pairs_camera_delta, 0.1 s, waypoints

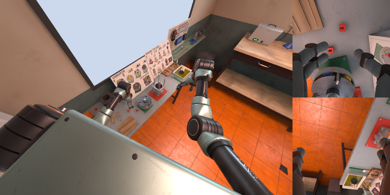R 300 -47 708, 2 48 88, -90 -38 22, 126, tips 0 -75 146, 12 74 147, -12 74 147. L -147 60 848, 0 56 83, -47 -73 49, 45, tips 0 31 145, 12 -30 146, -12 -31 147. Base. Camera 854, 0 -56 -83

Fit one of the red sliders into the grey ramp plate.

R: position x=+1 y=+0 z=+0 | L: position x=-24 y=+25 z=+21 rotation rx=-0.1 ry=+0.7 rz=+1.1 grip=-1 thumb thumb_x=+0 thumb_y=+0 thumb_z=+0 index index_x=+0 index_y=+0 index_z=+0 middle middle_x=+0 middle_y=+0 middle_z=+0 | base forward=+0 left=+0 turn_left=+0.0
